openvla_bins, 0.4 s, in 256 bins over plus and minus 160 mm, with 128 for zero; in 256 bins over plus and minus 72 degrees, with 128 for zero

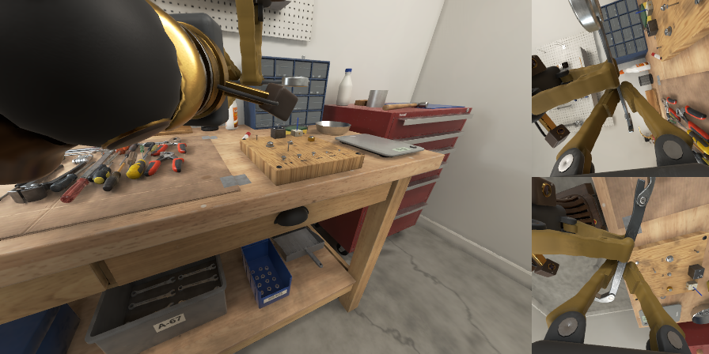R -20 -151 263, -1 89 45, 11 -44 89, 12. L -53 -142 263, 11 -44 89, -1 90 44, 4. Camera 173, 1 -90 -44

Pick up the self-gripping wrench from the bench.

128 128 128 128 128 128 87 128 128 128 128 128 128 0
